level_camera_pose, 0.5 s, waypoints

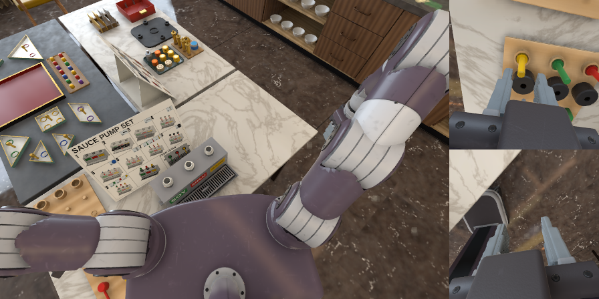R 394 624 389, 0 100 -1, 99 0 16, 48. L -534 804 18, 0 100 0, 76 0 65, 34. Base. Camera 1695, 0 88 47, 100 0 0
R598656347500600499599500516048 L367701255500600500576500565034 B500500500

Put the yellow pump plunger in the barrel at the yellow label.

L366703254501600499576500565030
